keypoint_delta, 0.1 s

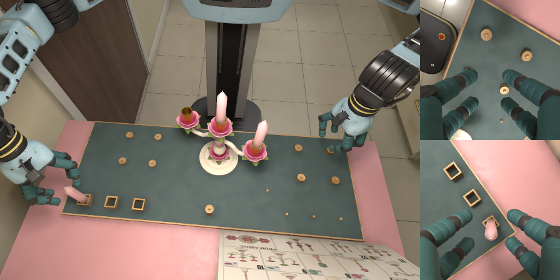R -331 535 179, 24 95 -20, -64 0 -76, 37, tips 18 -27 132, 19 27 131, -19 26 132, -19 -27 131. L 309 553 311, 0 100 0, 36 0 -93, 26, tips 19 21 131, 19 -21 131, -19 -21 131, -19 21 131. Base. Camera 696, -1 87 48, 100 1 0

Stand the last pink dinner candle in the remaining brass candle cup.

R500514500498499497504499504t500500500i500500500m500501499r500500500 L500500500498500504502500496t500500500i500500500m500500500r500500500 B500500500
